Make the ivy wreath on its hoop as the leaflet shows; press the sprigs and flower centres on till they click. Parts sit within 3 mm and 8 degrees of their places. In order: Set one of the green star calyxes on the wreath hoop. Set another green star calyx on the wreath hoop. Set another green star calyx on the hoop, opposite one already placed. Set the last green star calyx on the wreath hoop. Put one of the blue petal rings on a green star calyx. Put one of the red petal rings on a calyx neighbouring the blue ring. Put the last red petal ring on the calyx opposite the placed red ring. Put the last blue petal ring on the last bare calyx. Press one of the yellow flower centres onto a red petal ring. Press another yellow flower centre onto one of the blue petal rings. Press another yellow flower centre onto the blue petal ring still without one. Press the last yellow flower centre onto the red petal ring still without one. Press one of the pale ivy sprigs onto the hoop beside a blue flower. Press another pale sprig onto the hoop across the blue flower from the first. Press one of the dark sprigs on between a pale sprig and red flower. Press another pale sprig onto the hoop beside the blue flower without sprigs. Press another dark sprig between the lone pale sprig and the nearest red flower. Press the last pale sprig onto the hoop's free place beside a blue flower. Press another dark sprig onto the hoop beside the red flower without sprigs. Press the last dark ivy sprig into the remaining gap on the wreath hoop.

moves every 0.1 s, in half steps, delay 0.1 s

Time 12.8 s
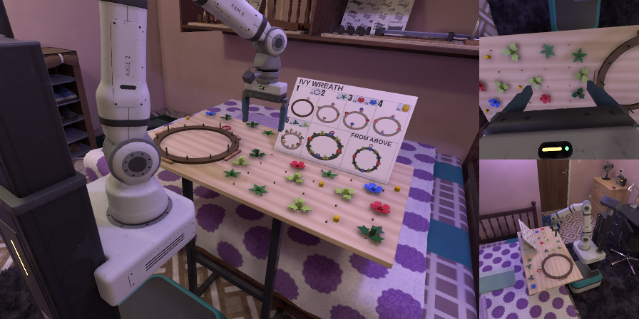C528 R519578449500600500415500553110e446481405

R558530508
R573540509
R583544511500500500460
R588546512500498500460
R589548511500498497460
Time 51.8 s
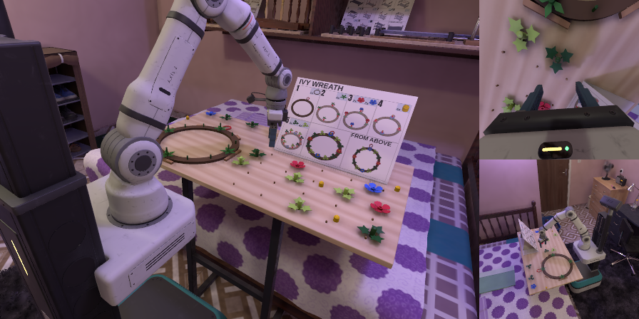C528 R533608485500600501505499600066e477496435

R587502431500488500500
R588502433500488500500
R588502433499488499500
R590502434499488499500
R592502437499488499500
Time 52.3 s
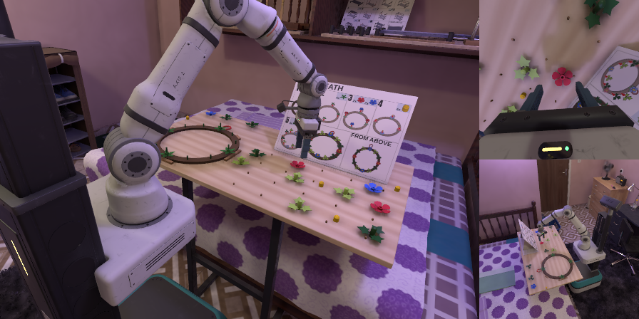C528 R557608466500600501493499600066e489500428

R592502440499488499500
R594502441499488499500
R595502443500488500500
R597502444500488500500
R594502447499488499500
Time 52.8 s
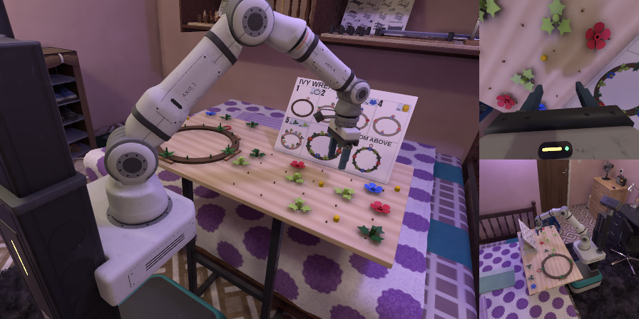C528 R583608450499600500481500598066e504510422

R588502453499488499500
R577506461499488499500
R558514471501488499500
R541520479501488499500
R524522487499492499500
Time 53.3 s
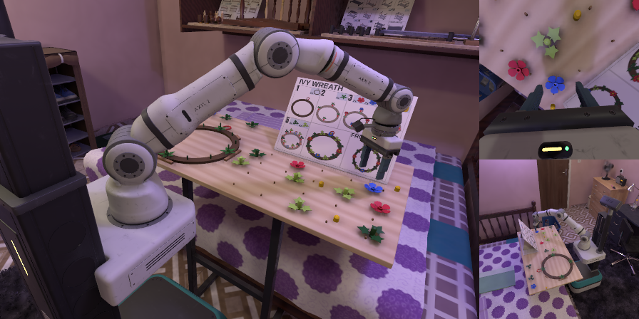C528 R605609438499600500470500595066e518524418

R511520494499496499500
R504512499
hold
R500504500500500500500
hold
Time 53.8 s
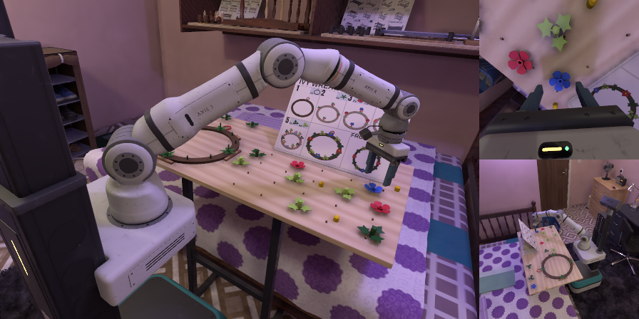C528 R608613436500600500466500594066e521529417

hold
hold
R500516503
R500534503
R501544501
R501540501
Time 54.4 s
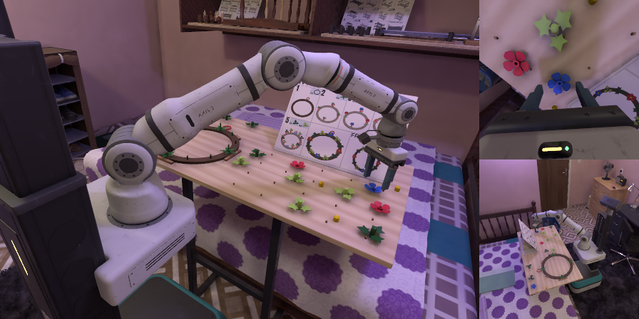C528 R608618437500600500466500594066e521530418

R500528500
R500518500
R500508500
hold
R500502500500500500483
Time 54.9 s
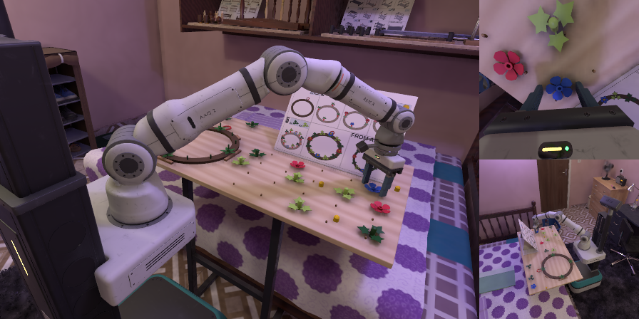C528 R608623437500600500466500594066e523533418

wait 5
R500502500500500500494
hold
hold
hold
hold
R499480499
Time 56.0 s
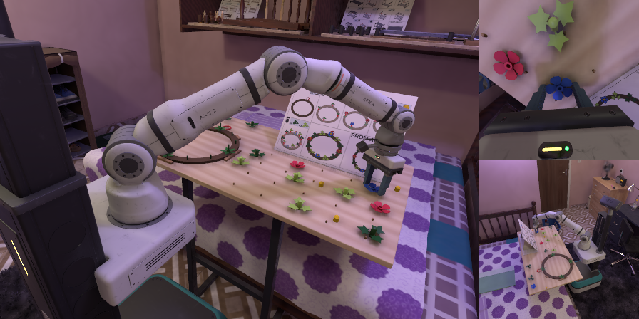C528 R608623437500600500466500594052e523533418

R497458500
R490442501500498500500
R482440504500494500500
R462448510500492500500
R440464514500492500500
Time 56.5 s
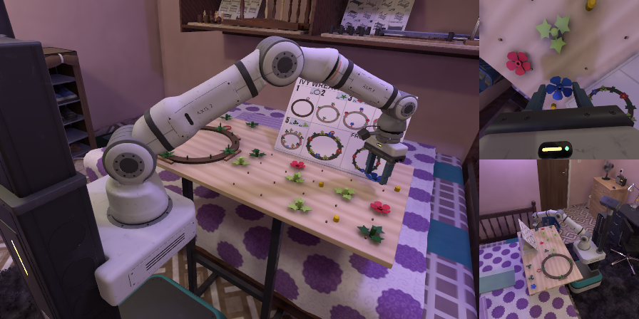C528 R607612437500600500464500593052e519527418

R421484519500490500500
R406496522500490500500
R398502525500490503500
R391502526500490503500
R391504526500490500500
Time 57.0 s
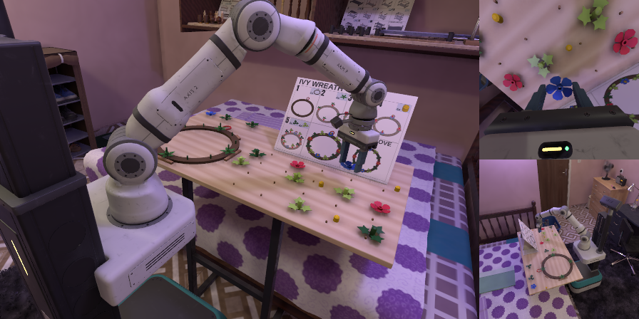C528 R585606442500600500456500590052e504509419

R391502526500490500500
R394502526500490503500
R392502525500490503500
R392502525500490500500
R392502525500490500500
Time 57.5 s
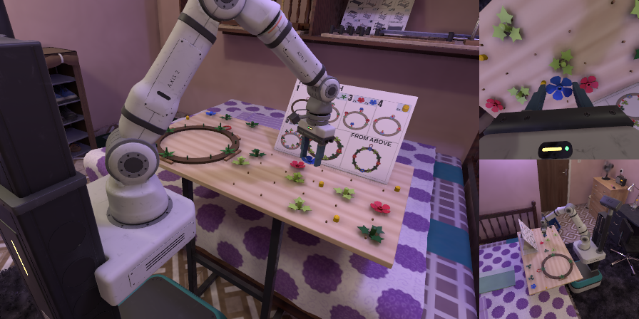C528 R555606449500600500448500585052e485495420

R394504526501490501500
R392504527501488501500
R391502526500490503500
R392502525500490503500
R394502526501490501500
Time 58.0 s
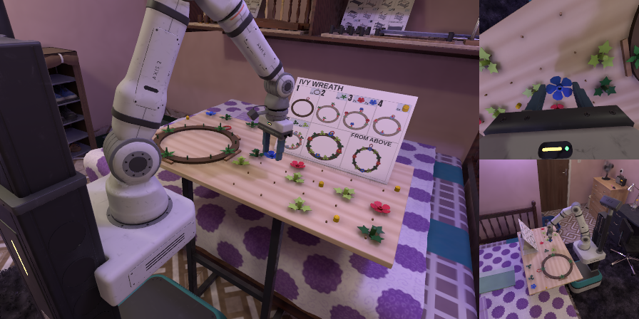C528 R525606456500600500439501580052e466487419

R392502527500490500500
R392502527500490500500
R394504526501490501500
R394504526500490503500
R392502527500490503500
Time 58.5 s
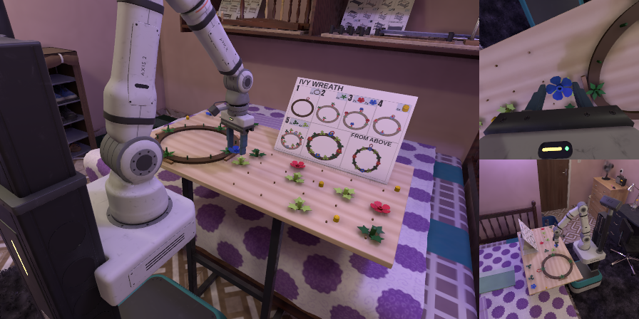C528 R496606463501600500432501573052e451483415

R392502527501490501500
R392502527501490501500
R392502527500490503500
R392502527500490503500
R394502526500488503500
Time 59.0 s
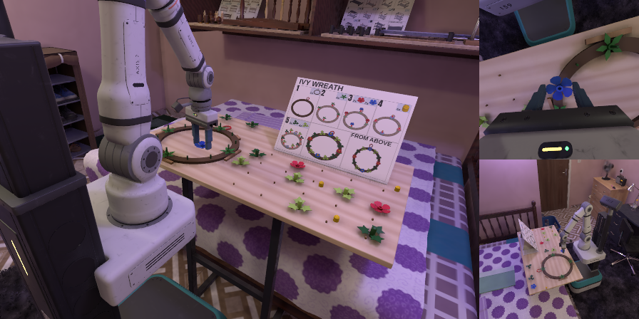C528 R467606470501600500426501567052e442482411

R399502526501488501500
R409504525501490501500
R423506522500490503500
R445508518500492503500
R465510512500494503500
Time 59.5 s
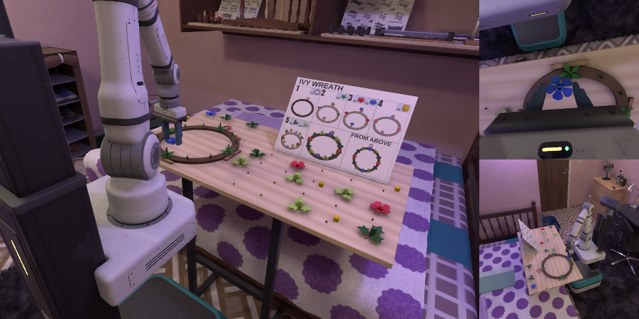C528 R441607476501600500419501559052e438482412

R479510507501496501500
R490508504
R497506503500498500500
hold
hold
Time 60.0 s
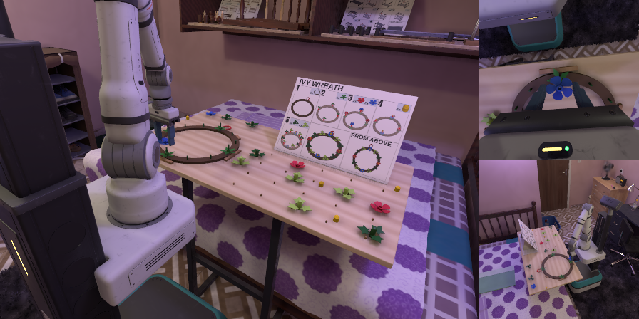C528 R436608478500600500417500556052e437482415

hold
R501510501
R501518501
R501522501
R501522501
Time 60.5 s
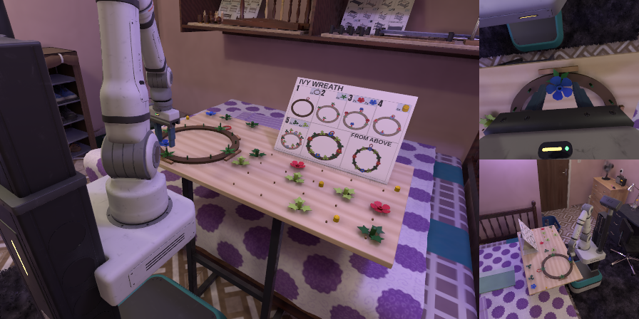C528 R436611478500600500417500555052e437482417

R500524500
R500528500
R501526501
R500518500
hold
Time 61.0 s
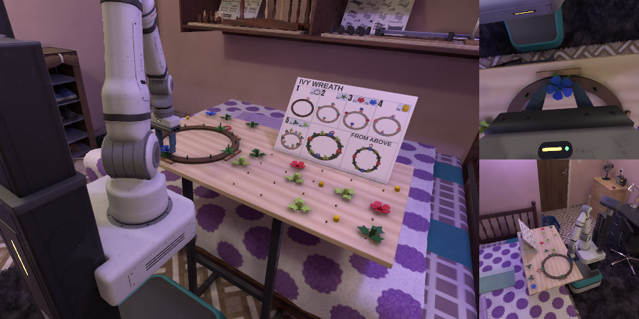C528 R436616478500600500417500555052e437484422

hold
hold
R500504500
R500504500500500500511
hold
hold
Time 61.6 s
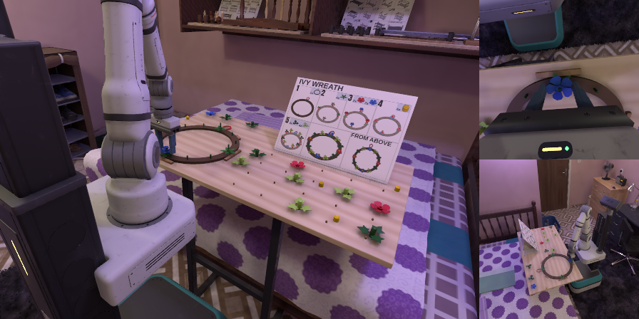C528 R436617478500600500417500555052e437484423

hold
hold
hold
R500490500
R500468500
R504456499500502500500
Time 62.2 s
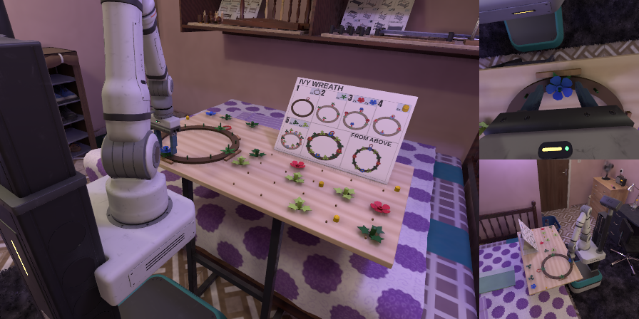C528 R436616478500600500417500555063e437484422

R510460496
R527474490499504501503
R545490483500506500500
R565500475500506500500
R581504468500506500500
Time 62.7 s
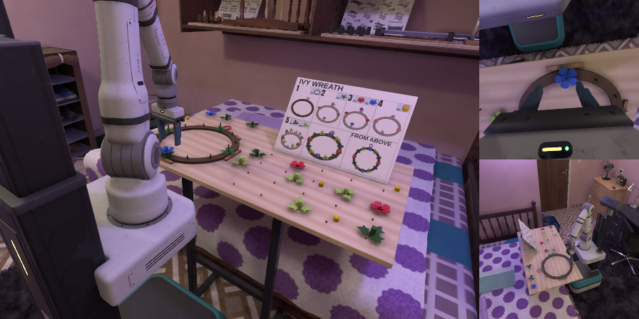C528 R442607476500600500419500558066e438482412

R592504463499508499500
R598504460499506499500
R602504458500506497500
R604504460500506497500
R604502460499506499500
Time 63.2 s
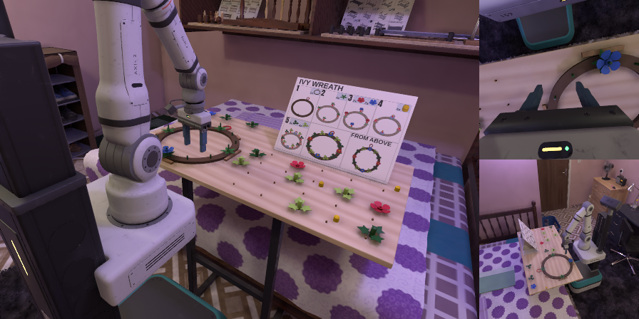C528 R466607466499600500422499563066e441481408

R604502460499506499500
R604504460500508497500
R604504460500508497500
R604504460499506499500
R604504460497506497500
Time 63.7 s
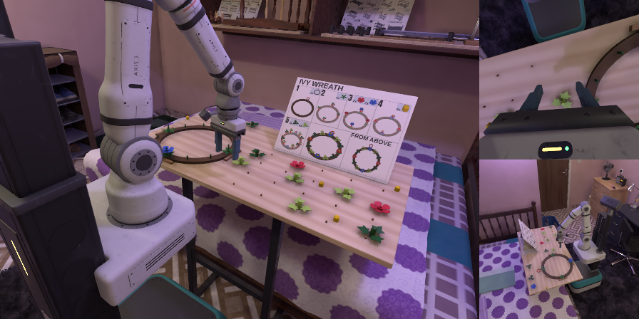C528 R494607455499600501427499568066e448482410

R604504460497506497500
R604502460499506499500
R605502458499506499500
R604504460499506499500
R605504461499508499500
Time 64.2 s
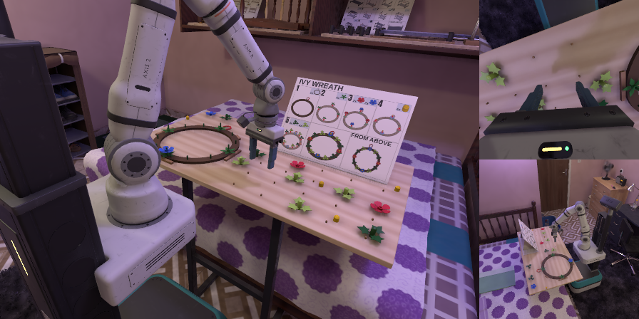C528 R522607444499600500431499572066e463485413

R605502461499508499500
R604502460500506497500
R602502458499506499500
R604504460499506499500
R605504461499506499500
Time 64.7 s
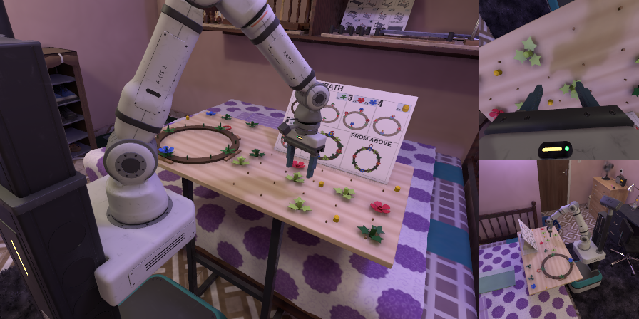C528 R550607433499600500435500576066e480492412

R604502460499506499500
R602502458500508500500
R601504460501508499500
R601504460500506497500
R598502463499506499500
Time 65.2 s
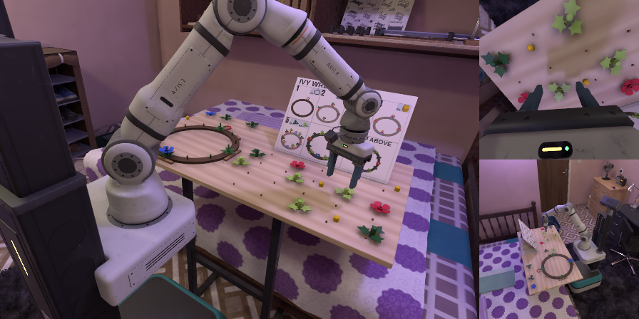C528 R578608422499600500440499580066e499503409

R591502464499506499500
R577508470499506499500
R558516476501508499500
R538522485501506499500
R520522492499504499500
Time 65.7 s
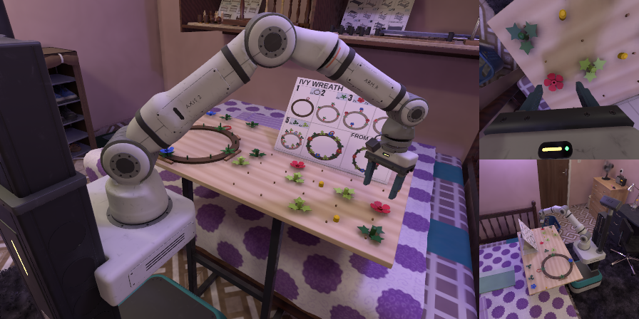C528 R600609413499600500445500584066e514517406

R509516497
R503512500
R501506499
hold
R500502500
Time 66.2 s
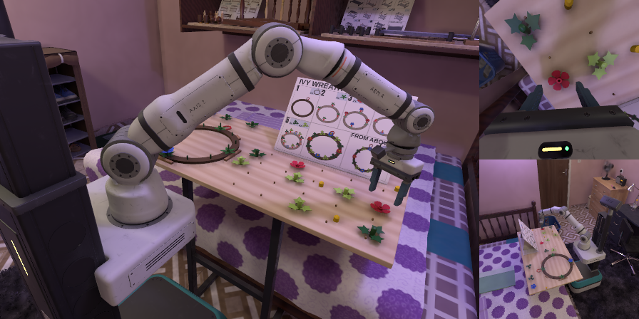C528 R603613412500600499447500585066e517520406

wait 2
R500518500
R500534500
R501544499
R501540499
R500530500
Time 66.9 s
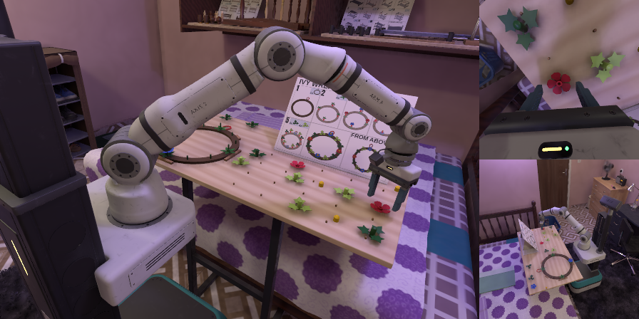C528 R603619412500600499447500585066e518523406

R500518500
R500508500
R500504500
R500502500500500500482
hold
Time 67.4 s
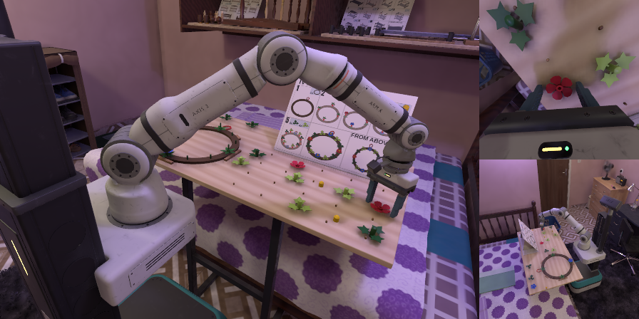C528 R603623412500600499447500585066e519524406

hold
hold
hold
hold
R499482499500500500494
R497460500
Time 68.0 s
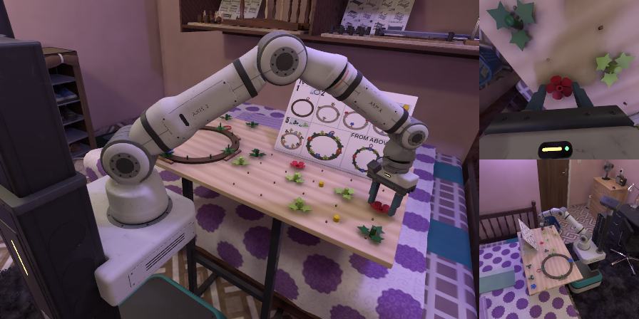C528 R603623412500600499447500585053e520524406

R493442504
R486438511500496500500
R469448522501492501500
R450464532501492501500
R435484545500492500500
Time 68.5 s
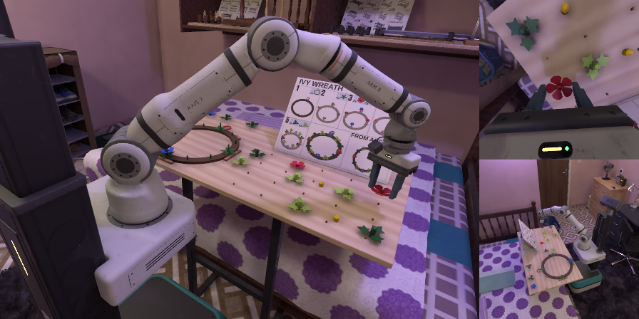C528 R600609414500600500445500583052e513516406

R425496555500490500500
R416502557500490500500
R413504560500492500500
R412502561501492501500
R412502561501490501500
